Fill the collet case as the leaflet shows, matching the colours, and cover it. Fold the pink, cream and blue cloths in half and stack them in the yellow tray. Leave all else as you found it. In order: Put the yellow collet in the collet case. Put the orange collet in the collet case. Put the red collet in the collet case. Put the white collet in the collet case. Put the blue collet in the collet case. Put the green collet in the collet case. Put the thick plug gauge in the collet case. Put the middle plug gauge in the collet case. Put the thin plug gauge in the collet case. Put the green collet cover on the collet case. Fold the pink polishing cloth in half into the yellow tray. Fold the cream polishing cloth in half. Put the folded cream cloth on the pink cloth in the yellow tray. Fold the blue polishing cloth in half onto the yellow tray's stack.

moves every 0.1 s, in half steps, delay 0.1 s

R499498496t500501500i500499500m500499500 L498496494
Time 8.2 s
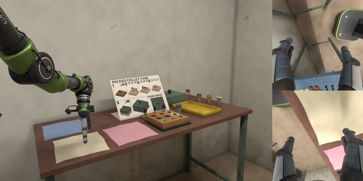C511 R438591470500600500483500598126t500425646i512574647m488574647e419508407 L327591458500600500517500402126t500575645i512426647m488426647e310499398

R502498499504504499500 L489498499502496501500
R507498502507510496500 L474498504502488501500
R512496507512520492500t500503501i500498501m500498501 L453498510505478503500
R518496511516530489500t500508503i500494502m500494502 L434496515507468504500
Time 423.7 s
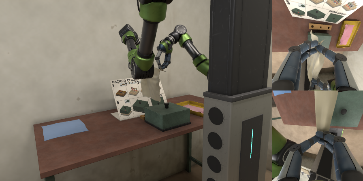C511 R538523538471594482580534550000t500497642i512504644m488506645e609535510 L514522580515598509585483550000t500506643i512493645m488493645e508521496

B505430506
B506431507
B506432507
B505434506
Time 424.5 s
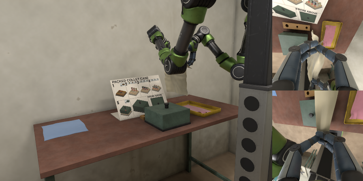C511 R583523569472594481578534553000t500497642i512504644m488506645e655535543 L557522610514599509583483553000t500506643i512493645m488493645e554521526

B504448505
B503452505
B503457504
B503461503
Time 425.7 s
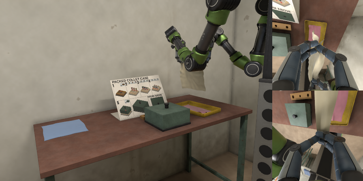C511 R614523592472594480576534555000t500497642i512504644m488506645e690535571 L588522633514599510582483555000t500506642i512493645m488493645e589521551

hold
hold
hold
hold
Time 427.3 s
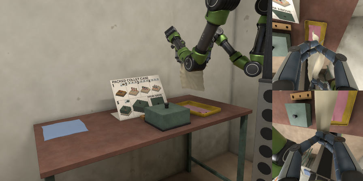C511 R614523592472594480576534555000t500497642i512504644m488506645e690535571 L587522633514598510582483555000t500506642i512493645m488493645e589521551

hold
hold
hold
hold
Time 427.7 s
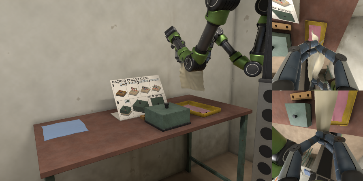C511 R614523592472594480576534555000t500497642i512504644m488506645e690535571 L587522633514598510582483555000t500506642i512493645m488493645e589521551

hold
hold
hold
hold
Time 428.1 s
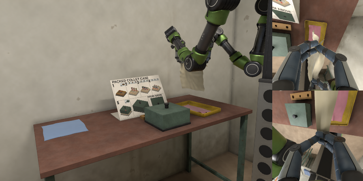C511 R614523592472594480576534555000t500497642i512504644m488506645e690535571 L587522633514598510582483555000t500506642i512493645m488493645e589521551

hold
hold
hold
hold
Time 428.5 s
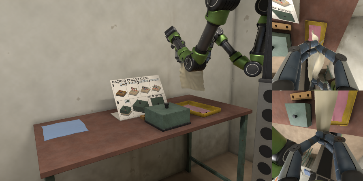C511 R614523592472594480576534555000t500497642i512504644m488506645e690535571 L587522633514598510582483555000t500506642i512493645m488493645e589521551

L501500498
R505504496500504500500 L508504498500504500500
R510508497500506500500 L515510500499506502500
R517520501501506502500 L522520504497506503500
R523528508503504503500 L528530509497504505500
R532542516 L534542515497502505500
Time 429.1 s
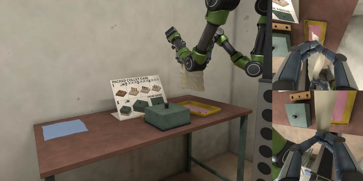C511 R615524592472594481578534553000t500497642i512504644m488506645e692536569 L589524633514599509583484553000t500506642i512493645m488493645e590521551

R539550520505502503500 L540550522496500507500
R547558526505502503500 L548556528496500507500
R555560530505502503500 L553560532495500510500
R560562532505502503500 L560562534495500510500
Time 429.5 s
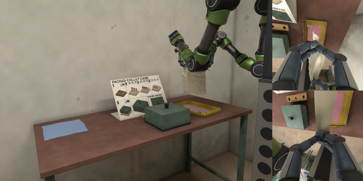C511 R620532596470594483578534553000t500497642i512504644m488506645e698536563 L595532636511599506584488553000t500506642i512493645m488493645e593521551

R563562536505502503500 L565562537495500510500
R565562537505502503500 L568562538495500510500
R568560538 L568560538497500509500
R568556538504502501500 L568556538497500509500
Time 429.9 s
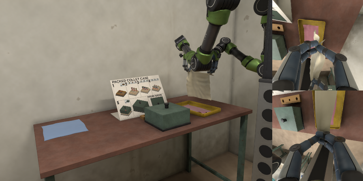C511 R630542602468594485577535553000t500497642i512504644m488507645e704536555 L604542642505600502584494553000t500506642i512493645m488493645e599521553

R565552537504502501500 L566550539498500507500
R560546534 L561544536497500505500
R557542531 L558542533
R550538529 L550538527501500502500
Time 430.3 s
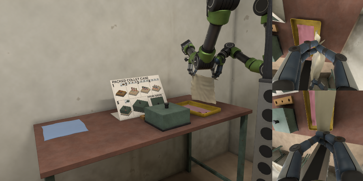C511 R641551608467593487578535553000t500497642i512504644m488507645e704535550 L615551649501600500585500553000t500505642i512493645m488493645e604519556

R542536523 L542534523
R532532518501500498500 L532532518
R524528512503500497500 L524528512
R514526506505500494500 L514524506
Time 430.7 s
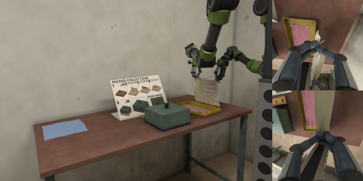C511 R648557613467593488578535553000t500497642i512504644m488507645e702535549 L622557654500600499585501553000t500505642i512493645m488493645e607517559

R506522500505500494500 L507520502
R497518497506500492500 L499518496
R491514492505500490500 L494514493
R486510487507500488500 L486510489
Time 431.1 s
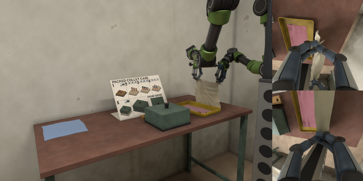C511 R650561614469595490579531553000t500497642i512504644m488507645e703535548 L624561655500600500585501553000t500505642i512493645m488493645e608516560

R481506485505500488500 L481506485
R474506483505498488500 L475506480
R469506480503498489500 L470506477
R466506477502498487500 L466508477
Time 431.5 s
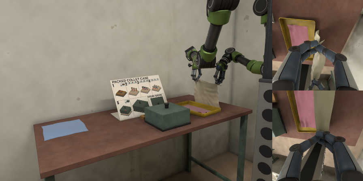C511 R647563612476597492580524554000t500497642i512504644m488507645e704535548 L622563653500600500585500553000t500505642i512493645m488493645e607518558

R464504475502500487500 L464506477
R461504474503500489500 L463506473
R460506472503500489500 L463506473
R460506472503500489500 L460506472
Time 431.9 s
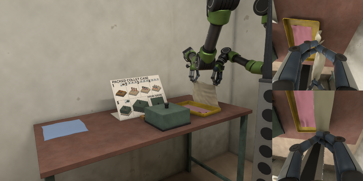C511 R642564609483598494582518555000t500497642i512504644m488506645e706535549 L616564650500600500585500553000t500505642i512493645m488493645e604520555

R459506473502500487500 L460506472
R460506472502498487500 L460506472
R461506474503498489500 L462504476
R464504475503500491500 L466504477
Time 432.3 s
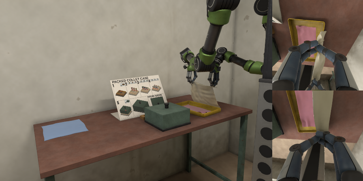C511 R636565605490599495582511556000t500497642i512504644m488506645e707535552 L610565646500600500585500553000t500505642i512493645m488493645e602522551

R468504476504500493500 L470504477
R473504479505500494500 L473504481
R478504483503500495500 L478504483
R486504489
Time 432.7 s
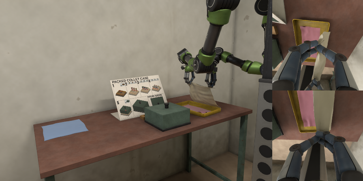C511 R630566602496600497583505556000t500497642i512504644m488506645e706535555 L605566642500600500585500553000t500505642i512493645m488493645e601524548

R494502493
L497500497
hold
hold
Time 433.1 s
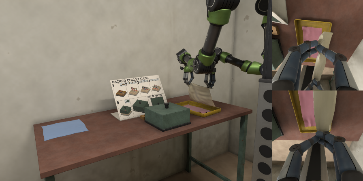C511 R628567601497600498583504556000t500497642i512504644m488506645e706536556 L603567641500600500585500553000t500505642i512493645m488493645e600524547

hold
hold
hold
hold
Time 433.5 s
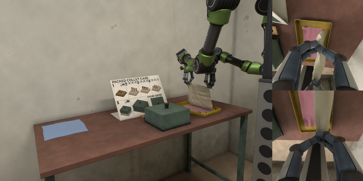C511 R628567601497600498583504556000t500497642i512504644m488506645e706536556 L603567641500600500585500553000t500505642i512493645m488493645e600524547

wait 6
R494498495502500499500 L494500495
R490498495 L490500493
R483498492503500497500 L485500490
R478500490503500497500 L480500489
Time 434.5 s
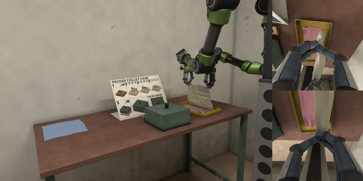C511 R628567600497600498583504556000t500497642i512504644m488506645e706536556 L602567641500600500585500553000t500505642i512493645m488493645e600524547

R476502488503500495500 L476502488
R473504487503500495500 L474504489
R473508487 L473506487
R473512487 L473510487
